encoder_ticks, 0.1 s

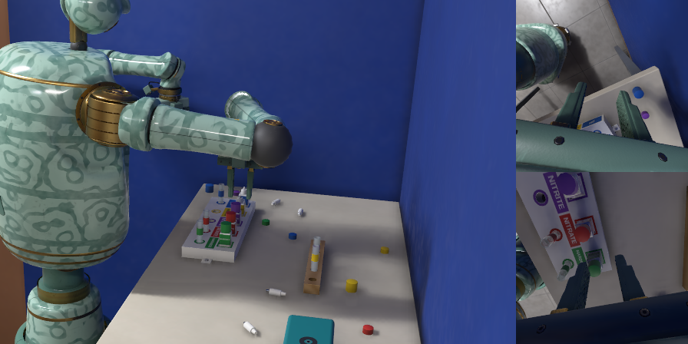R joints 88 39 -88 117 120 -110 61, 403 -142 152, 0 0 -100, 78 -62 0, 34. L joints 87 66 -82 120 124 -113 13, 401 301 176, 0 1 -100, 98 21 0, 40. Torso joints 372. Base. Camera -371 -1536 731, 48 82 -31, 87 -49 5
3053,2497,1050,3377,3411,798,2742,34,3042,2799,1114,3414,3461,764,2197,40,372,0,0,2048

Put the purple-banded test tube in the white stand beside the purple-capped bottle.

3037,2561,1078,3313,3415,785,2619,34,3042,2799,1114,3413,3460,764,2197,40,372,0,0,2048
